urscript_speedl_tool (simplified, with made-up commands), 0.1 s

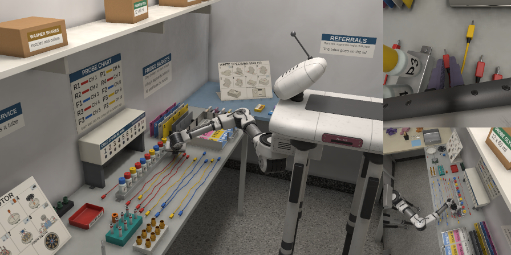R -94 1067 1927, -7 71 70, 100 8 3, 11. Base. Camera 1934, 0 43 90, 100 0 0

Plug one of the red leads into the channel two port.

speedl(in_tool([0.063, -0.016, -0.091, 0.00, 0.00, 0.00]), a=5)
rq_move(255)
set_base([0.000, 0.000, 0.00])
